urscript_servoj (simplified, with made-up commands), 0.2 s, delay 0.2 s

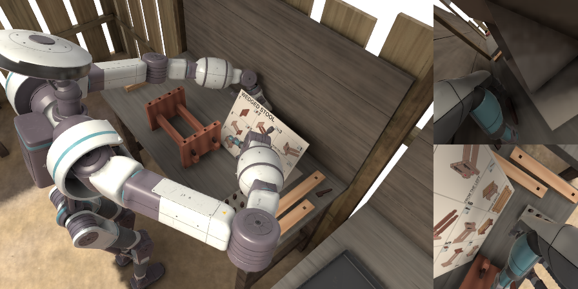R joints 113 69 -118 118 99 -54 133, 559 -228 183, 3 85 -52, -1 -52 -85, 86, tips 21 -14 152, 21 130 152, 8 55 93. L joints 83 10 -82 43 107 -49 -78, 879 -79 42, 23 -4 -97, 3 100 -4, 92, tips 21 -2 153, 30 -114 155, 6 -115 155. Torso joints 531. Base. Camera -19 -834 1323, 37 48 -79, 79 -62 0
right: servoj([1.9670, 1.2035, -2.0634, 2.0538, 1.7233, -0.9397, 2.3290])
right: rq_move(71)
right: set_thumb([0.021, -0.014, 0.152])
right: set_index([0.021, 0.130, 0.152])
right: set_middle([0.008, 0.055, 0.093])
left: servoj([1.4526, 0.1707, -1.4387, 0.7574, 1.8705, -0.8574, -1.3692])
left: rq_move(58)
left: set_thumb([0.021, -0.002, 0.153])
left: set_index([0.030, -0.114, 0.155])
left: set_middle([0.006, -0.115, 0.155])
set_torso([0.531])
set_base([0.000, 0.000, 0.0000])

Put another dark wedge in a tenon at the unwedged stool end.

right: set_index([0.021, 0.130, 0.153])
right: set_middle([0.009, 0.054, 0.093])
left: servoj([1.4321, 0.1425, -1.4305, 0.7137, 1.8606, -0.8469, -1.3970])
left: rq_move(57)
left: set_thumb([0.021, -0.001, 0.153])
left: set_index([0.029, -0.114, 0.155])
set_base([0.000, 0.000, -0.0002])
